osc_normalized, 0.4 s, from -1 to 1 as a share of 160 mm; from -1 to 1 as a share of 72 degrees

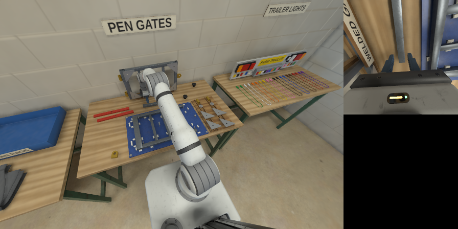R 767 99 73, 0 0 -100, -100 8 0, 38. Base. Camera -4 126 776, 60 -20 -78, -31 -95 0

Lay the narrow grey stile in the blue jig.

[-0.007, -0.066, 0.000, 0.000, 0.000, 0.000, 0.31, 0.000, 0.000, 0.000]
